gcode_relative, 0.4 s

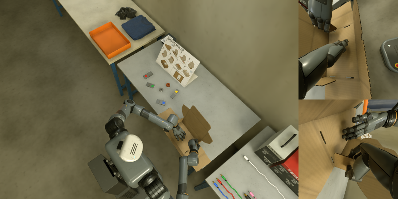R 557 -135 857, 79 -8 -61, 11 99 1, 0, tips 15 34 107, 24 49 109, 6 45 63, -14 43 56. L 463 55 831, -14 33 -93, -38 85 36, 27, tips 57 -103 74, 33 -142 96, 6 -152 103, -22 -144 97. Base. Camera 25 -288 2438, 26 39 -88, 81 -59 -3

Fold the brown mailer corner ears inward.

T1 G91 G1 X12.4 Y-2.7 Z9.5 A-0.1 B14.0 C-3.2 S0.3
T2 G91 G1 X0.0 Y0.0 Z0.0 A0.0 B0.0 C0.0 S12.0
T2 M100 (middle) 0.0 -0.2 -1.3
M100 (base) 0.0 0.0 0.1
